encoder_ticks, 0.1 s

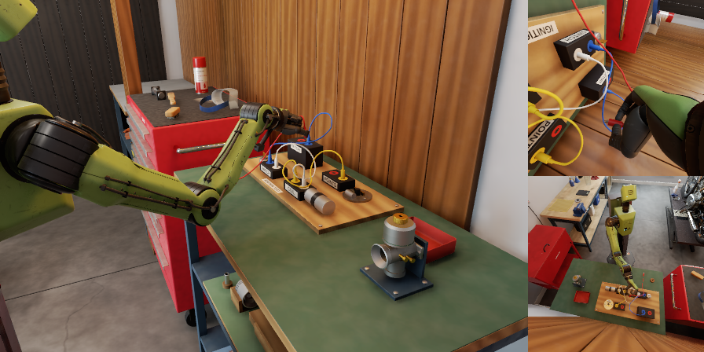R joints 50 3 81 -60 -77, 780 -231 173, 69 -63 -37, 66 75 -5, 0, tips 17 37 106, 18 58 108, 6 45 63, -11 43 55. Torso joints 608. Base. Camera -235 -836 518, 73 56 -38, 60 -80 -3
2612,2081,2970,1370,1175,0,17,37,106,18,58,108,6,45,63,-11,43,55,608,0,0,2048

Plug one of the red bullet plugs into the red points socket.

2671,2120,2828,1451,1232,0,19,48,100,20,47,102,6,45,62,-10,43,56,608,0,0,2048
